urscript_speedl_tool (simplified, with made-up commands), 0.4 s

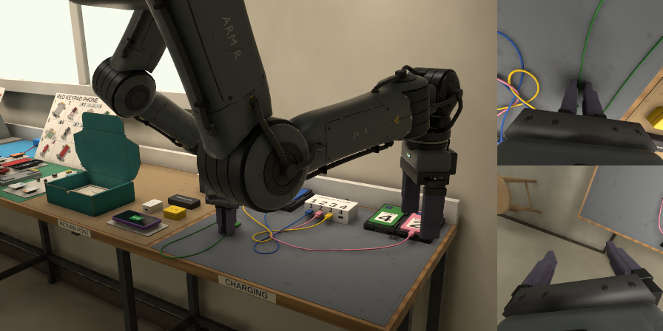R 274 312 720, 0 100 0, 4 0 100, 94. L -70 513 1136, 0 100 0, -89 0 46, 15. Base. Camera 526, -1 29 96, 100 3 0

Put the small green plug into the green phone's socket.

right: speedl(in_tool([0.000, 0.000, 0.000, 0.00, 0.00, 0.00]), a=5)
right: rq_move(0)
left: speedl(in_tool([-0.009, 0.001, -0.046, 0.00, 0.00, 0.00]), a=5)
left: rq_move(178)
set_base([0.000, 0.000, 0.000])
